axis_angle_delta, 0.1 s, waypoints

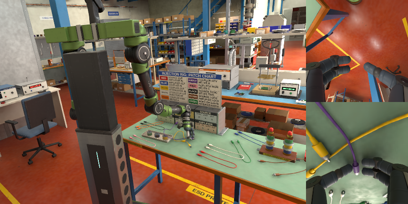R 371 -474 3, -1 -28 -96, 100 -5 0, 18, tips 0 -18 130, 12 18 130, -12 17 131. L 372 320 110, 25 12 -96, -43 90 1, 26, tips 0 22 129, 12 -21 131, -12 -21 131. Base. Camera -1085 -720 838, 89 33 -33, 32 -94 -9

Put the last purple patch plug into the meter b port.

right position: -0.1 0.0 -0.3; rotation: 0.08 0.98 0.16 0.2; gripper: 0.7; thumb: 0.0 0.6 0.0; index: 0.0 -0.5 0.1; middle: 0.0 -0.6 0.0
left position: 0.0 -0.1 0.0; gripper: 2.7; thumb: 0.0 -0.1 0.0; index: 0.0 0.0 0.0; middle: 0.0 0.0 0.0
base: 0.0 0.0 0.0
